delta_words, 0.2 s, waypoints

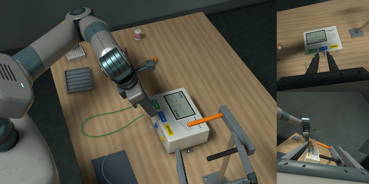R 159 726 490, -9 7 99, 93 -34 11, 128. L 36 925 774, 41 90 12, 28 0 -96, 32. Camera 1056, 0 74 68, 100 1 0

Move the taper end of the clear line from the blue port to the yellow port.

R right 0 tipaway 0 L left 6 down 37 near 16 ccw 3 tipleft 4
